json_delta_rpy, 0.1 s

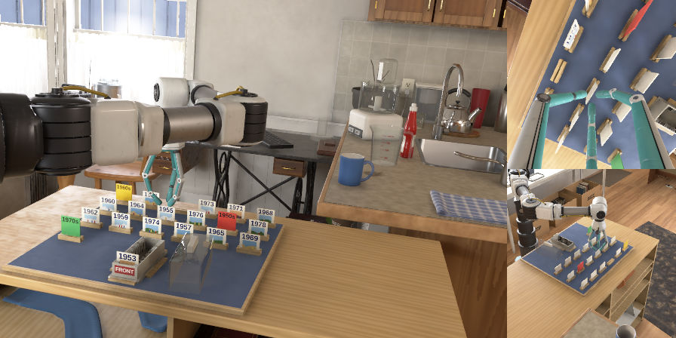R 481 -588 78, 0 0 -100, -70 71 0, 21, tips 0 -17 199, 14 9 199, -14 9 199. Base. Camera -772 -22 561, 80 -54 -27, -54 -84 8

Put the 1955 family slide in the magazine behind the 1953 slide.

{"arm": {"position": {"x": -0.5, "y": -0.1, "z": -2.4}, "grip": 0.11, "thumb": {"thumb_x": 0.0, "thumb_y": 1.7, "thumb_z": 0.2}, "index": {"index_x": -0.5, "index_y": -1.3, "index_z": 0.1}, "middle": {"middle_x": 1.0, "middle_y": -1.3, "middle_z": 0.1}}}
